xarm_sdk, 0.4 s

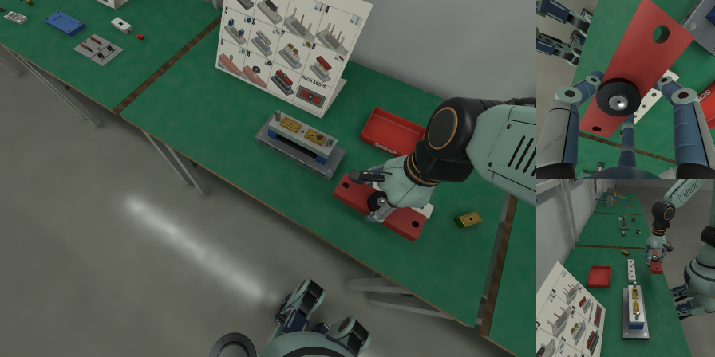R 302 181 927, 0 0 -100, 99 16 0, 65, tips 0 -41 154, 32 25 152, -32 25 152. Base. Camera 22 250 1406, 30 27 -91, 67 -74 0
arm.set_servo_cartesian([302.0, 180.9, 926.8, -179.9, -0.1, 99.3])
arm.set_gripper_position(389)
arm.move_thumb(0.0, -40.8, 153.9)
arm.move_index(31.8, 24.6, 152.3)
arm.move_middle(-32.2, 24.5, 152.3)
base.move(0.0, 0.0, 0.0)

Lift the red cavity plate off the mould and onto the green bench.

arm.set_servo_cartesian([301.6, 178.7, 849.0, -179.7, 0.2, 99.3])
arm.set_gripper_position(299)
arm.move_thumb(0.0, -4.9, 144.0)
arm.move_index(18.9, -1.6, 146.3)
arm.move_middle(-19.0, -1.6, 146.3)
base.move(-0.2, -0.1, 0.0)
